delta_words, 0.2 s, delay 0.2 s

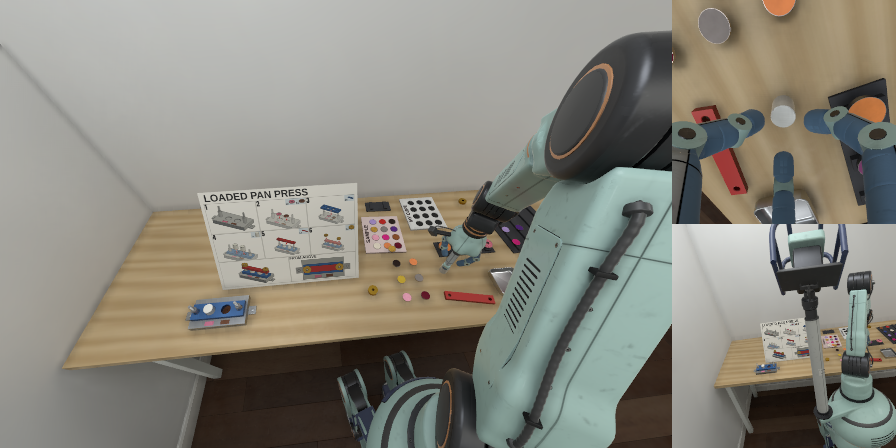R 350 596 356, 0 100 0, 71 0 70, 37, tips 0 -26 146, 23 13 146, -23 13 146. Base. Camera 659, 0 77 64, 100 0 0

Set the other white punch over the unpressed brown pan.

R down 19 near 1 tipright 1 open 1t500500500i500500500m500500500 B500500500
